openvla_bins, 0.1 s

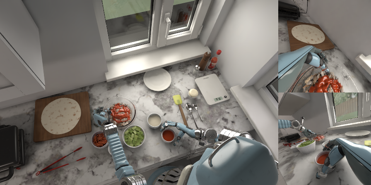R 177 264 1173, -63 71 31, -65 -70 28, 93, tips 16 31 128, 25 141 127, 6 142 127, -11 142 122, -28 144 107. L -212 108 1214, 43 -42 80, 89 2 -46, 24, tips 16 -69 127, 25 -109 127, 6 -110 127, -11 -110 122, -28 -113 106. Camera 1194, 1 -47 -88

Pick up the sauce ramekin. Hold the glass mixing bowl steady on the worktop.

128 128 128 128 128 128 172 128 128 128 128 124 128 128 124 128 128 124 128 128 125 128 128 128 128 128 128 128 36 128 127 128 128 130 128 128 130 128 128 130 128 128 130 128
